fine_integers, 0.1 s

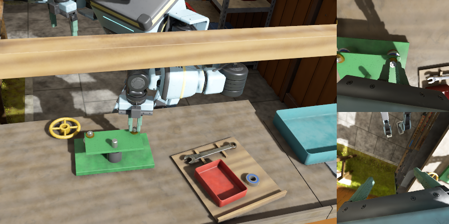R 347 -112 1124, 0 0 -100, 0 100 0, 110. L 442 352 968, 1 0 -100, -68 73 0, 16. Base. Camera 1189 995 1848, -64 -44 -63, -62 78 10
34735,-11171,112369,6,-31379,-33,11000,44154,35226,96831,-11416,29201,-41,1626,0,0,0

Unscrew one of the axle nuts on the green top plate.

34729,-11180,112409,3,-31382,-29,11000,44170,35231,96817,-18421,25430,-130,0,-14,-4,1
